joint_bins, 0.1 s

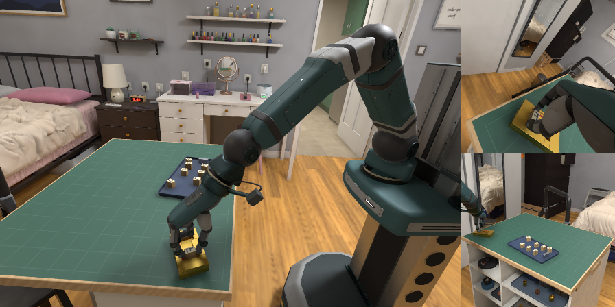R joints -24 35 92 14 8, 645 282 37, -2 9 -100, 95 30 1, 9, tips 15 30 124, 15 64 125, 7 45 63. Torso joints 472. Camera 593 644 428, -5 -91 -42, -100 4 4

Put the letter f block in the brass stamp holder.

128 126 128 130 128 38 128 127 128 128 129 128 128 128 128 128
